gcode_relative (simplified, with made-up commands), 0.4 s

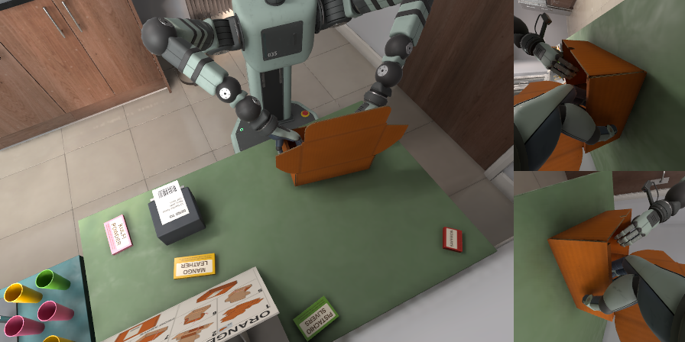R 549 -95 49, 58 -2 -82, 3 100 0, 25, tips 12 20 105, 18 59 105, 4 58 105, -11 59 102. L 548 120 46, 58 3 -81, 1 100 5, 28, tips 13 -18 104, 18 -59 105, 3 -59 105, -11 -59 102. Base. Camera 1023 -252 821, -51 5 -86, 24 97 -9

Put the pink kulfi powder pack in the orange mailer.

T1 G91 G1 X-25.8 Y0.5 Z58.8 A0.4 B0.0 C-0.2 S29.9
T2 G91 G1 X-46.9 Y14.7 Z67.3 A-0.3 B0.7 C0.2 S38.5
T2 M100 (thumb) 0.1 4.6 -0.1
T2 M100 (index) 0.0 -5.1 0.0
T2 M100 (middle) 0.0 -5.6 0.0
T2 M100 (ring) 0.0 -6.3 0.0
